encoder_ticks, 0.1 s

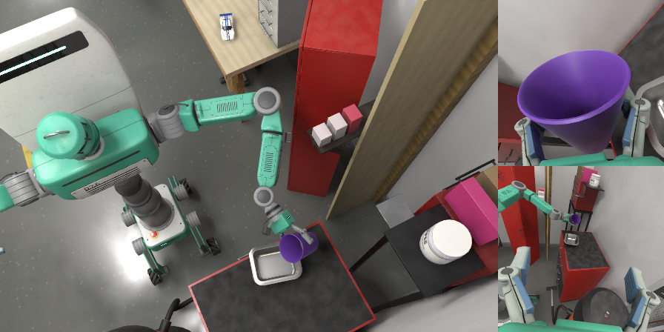R joints 153 72 70 102 -23 -62 146, 399 -297 1495, 32 90 -31, 95 -32 4, 116. L joints 118 72 49 112 7 43 52, 638 495 1135, 95 15 -26, -8 -71 -70, 91. Torso joints 390. Base. Camera 861 274 2584, -37 13 -92, 45 89 -5
3786,2871,2847,3213,1784,1343,3705,116,3394,2868,2600,3318,2129,2539,2642,91,390,0,0,2048

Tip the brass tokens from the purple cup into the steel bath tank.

3785,2872,2846,3214,1784,1344,3704,116,3319,2826,2585,3315,2010,2558,2664,79,391,0,0,2048
